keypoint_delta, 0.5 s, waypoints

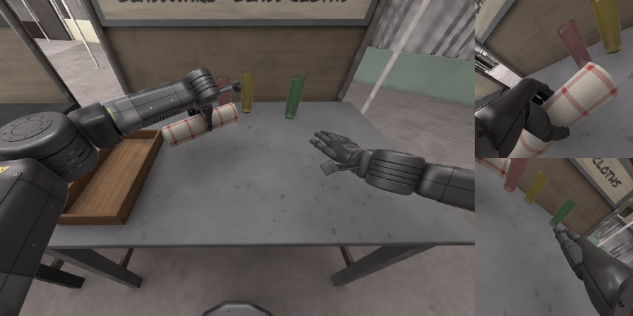R 268 395 366, 0 95 31, 0 -31 95, 29, tips 56 104 74, 26 143 97, 5 153 102, -17 145 98, -40 123 85. L -118 355 549, -3 99 16, 40 16 -90, 54, tips 19 -4 124, 21 -73 126, 4 -71 126, -13 -69 122, -27 -67 109. Base. Head 0 36. Camera 471, 0 71 71, 100 0 0

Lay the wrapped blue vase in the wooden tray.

R500500500500498504500500496t500500500i500500500m500500500r500500499l500500500 L401492461511496512485507461t499463495i500521494m500513496r501506498l501502500 B500500500
